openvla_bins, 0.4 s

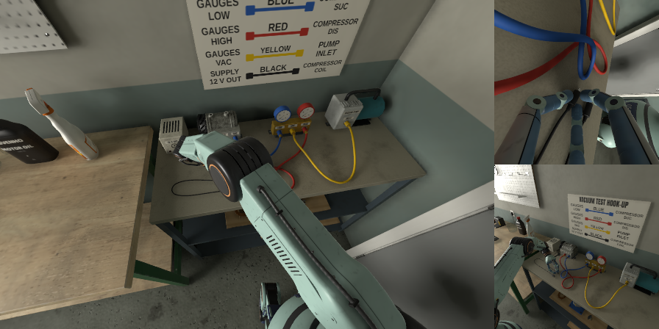R -5 51 758, 81 42 42, 18 50 -85, 15, tips 0 -15 147, 13 7 147, -15 9 147. Base. Camera 667, 0 -58 -82

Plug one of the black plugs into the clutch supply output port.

128 129 130 128 128 128 0 128 132 126 122 125 124 131 126 124 128 128 128
